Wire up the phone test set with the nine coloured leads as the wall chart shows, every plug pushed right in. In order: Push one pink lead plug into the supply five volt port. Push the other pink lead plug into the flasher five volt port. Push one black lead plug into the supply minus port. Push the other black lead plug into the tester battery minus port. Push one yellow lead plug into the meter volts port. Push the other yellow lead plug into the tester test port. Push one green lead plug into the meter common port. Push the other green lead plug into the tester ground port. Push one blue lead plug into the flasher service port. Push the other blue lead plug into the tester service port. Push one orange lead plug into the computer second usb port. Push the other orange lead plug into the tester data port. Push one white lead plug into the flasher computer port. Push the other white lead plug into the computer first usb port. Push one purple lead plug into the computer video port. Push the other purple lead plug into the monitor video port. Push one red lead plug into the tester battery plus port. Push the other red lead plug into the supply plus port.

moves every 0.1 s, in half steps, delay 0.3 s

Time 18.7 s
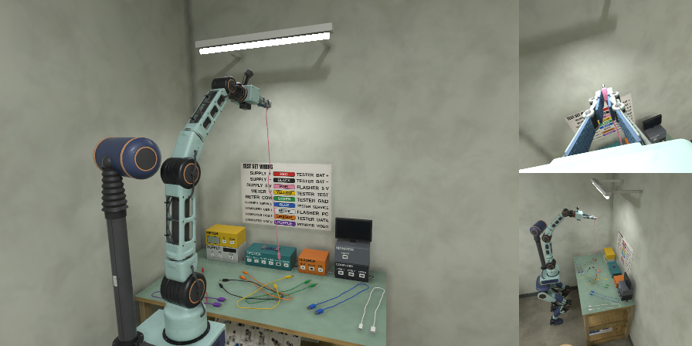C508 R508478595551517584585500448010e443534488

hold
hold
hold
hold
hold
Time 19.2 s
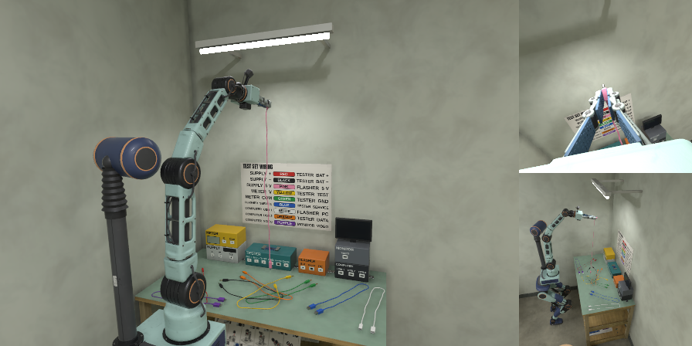C508 R508478595551517584585500448010e443534488

hold
R514500499502502499500
R529502498504504499500
R546504497504508499500
R556504497505510496500
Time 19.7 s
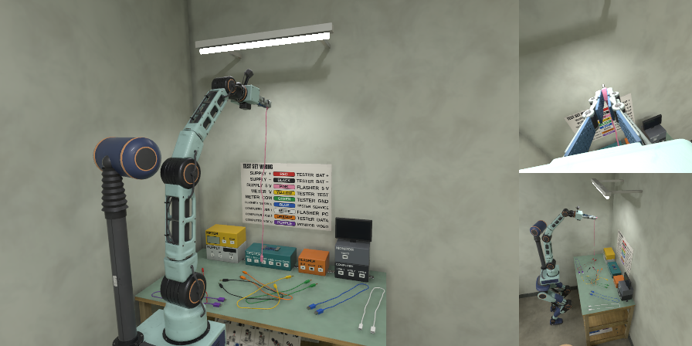C508 R508478595551517584585500448010e443534488

R560504496505510496500
R563502494505510496500
R563502496505510496500
R564504498505512496500
R563504496505512496500
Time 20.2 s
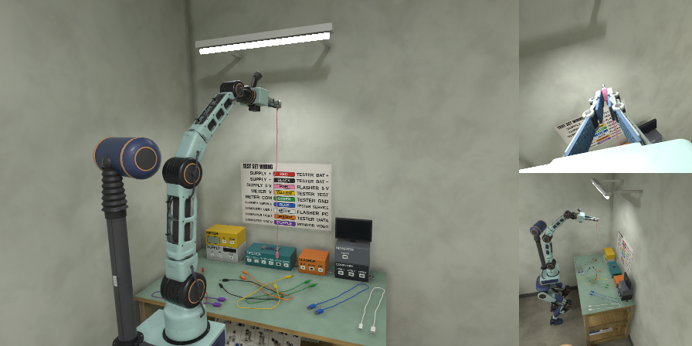C508 R520479594557513581582501442010e444534489

R562504495505510496500
R562504495505510496500
R562506495503510498500
R560524496498510501500
R563548496494510505500
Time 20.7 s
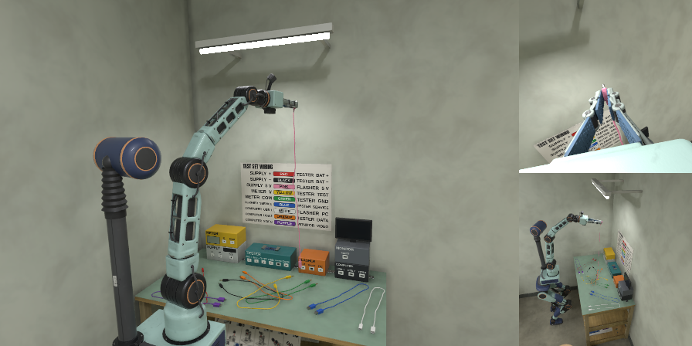C508 R538480593565508575576501435010e448535494

R564580498485510514500
R560602496480512520500
R550608496477510523500
R534594499479506522500
R517568499484504518500
